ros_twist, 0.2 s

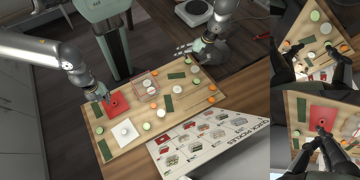R 464 -226 164, -1 0 -100, -27 96 0, 0, tips 0 25 136, 23 10 156, 0 33 156, -23 9 155. L 469 300 141, -9 -8 -99, 76 64 -12, 61, tips 0 40 145, 23 -102 129, 0 -39 147, -23 -102 129. Base. Camera 778 -137 761, -43 11 -90, 44 89 -10

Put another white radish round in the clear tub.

right_twist: {linear: {x: 0.000, y: 0.002, z: 0.000}, angular: {x: 0.00, y: 0.00, z: 0.00}}
right_gripper: {position: 0.000}
right_thumb: {thumb_x: 0.000, thumb_y: 0.000, thumb_z: 0.000}
right_index: {index_x: 0.000, index_y: 0.000, index_z: 0.000}
right_middle: {middle_x: 0.000, middle_y: 0.000, middle_z: 0.000}
right_ring: {ring_x: 0.000, ring_y: 0.000, ring_z: 0.000}
left_twist: {linear: {x: 0.028, y: 0.152, z: -0.154}, angular: {x: 0.14, y: -0.16, z: 0.84}}
left_gripper: {position: 0.062}
left_thumb: {thumb_x: 0.000, thumb_y: 0.000, thumb_z: 0.000}
left_index: {index_x: 0.000, index_y: 0.000, index_z: 0.000}
left_middle: {middle_x: 0.000, middle_y: 0.000, middle_z: 0.000}
left_ring: {ring_x: 0.000, ring_y: 0.000, ring_z: 0.000}
cmd_vel: {linear: {x: 0.000, y: 0.000}, angular: {z: 0.00}}
